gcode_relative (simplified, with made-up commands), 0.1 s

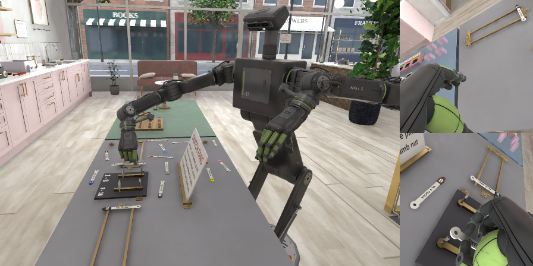R 610 -177 71, -10 6 -99, 50 87 0, 1, tips 17 35 106, 18 58 107, 6 43 67, -10 42 59, -22 40 54. L 430 370 261, 0 0 -100, -98 19 0, 96, tips 15 12 123, 21 -106 124, 4 -106 125, -13 -107 122, -28 -104 102. Base. Camera 1054 795 561, -60 -74 -32, -78 62 2

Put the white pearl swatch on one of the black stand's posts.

T1 G91 G1 X-0.8 Y-0.5 Z-4.6 A0.2 B-0.1 C0.3 S0.0
